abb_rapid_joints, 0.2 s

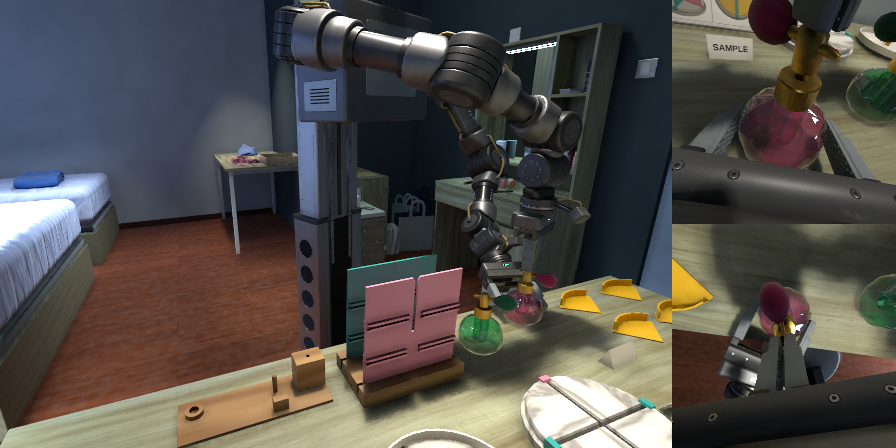R joints 77 -6 -114 64 -64 -1 -17, 518 -1 136, -1 0 -100, -2 -100 0, 4. L joints 32 16 -101 64 32 -8 -127, 518 -2 34, 69 -62 -37, -67 -74 0, 83. Torso joints 895. Base. Camera 749 -831 462, -68 68 -29, 71 70 -1
T_ROB_R: MoveAbsJ [77.2,-6.2,-114.4,63.7,-64.2,-1.4,-16.7], vmax, fine, tool0;
T_ROB_R: g_MoveTo 3.7;
T_ROB_L: MoveAbsJ [32.0,15.7,-100.6,64.5,32.3,-8.0,-126.6], vmax, fine, tool0;
T_ROB_L: g_MoveTo 83.4;
Set_torso [894.9];
Set_base [0.0,0.0,0.0];

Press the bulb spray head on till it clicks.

T_ROB_R: MoveAbsJ [75.9,-7.0,-115.3,60.9,-63.1,-1.1,-18.2], vmax, fine, tool0;
T_ROB_R: g_MoveTo 6.8;
T_ROB_L: MoveAbsJ [32.1,15.6,-100.5,64.0,32.0,-7.6,-126.1], vmax, fine, tool0;
T_ROB_L: g_MoveTo 73.7;
Set_base [-0.1,0.0,0.0];
